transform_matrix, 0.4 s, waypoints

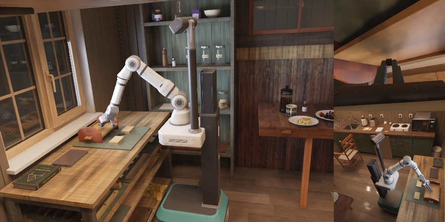R 673 46 103, 68 -34 -65, 47 88 2, 11. Base. Camera -472 1819 839, 31 -90 -31, -95 -31 -7
matrix: -0.568 0.468 0.677 0.673 0.322 0.884 -0.340 0.046 -0.758 0.025 -0.652 0.103; gripper: 0.011
base: 0.000 0.000 0.000

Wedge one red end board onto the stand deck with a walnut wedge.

matrix: -0.427 0.616 0.662 0.684 0.717 0.677 -0.168 -0.046 -0.551 0.403 -0.731 0.190; gripper: 0.000
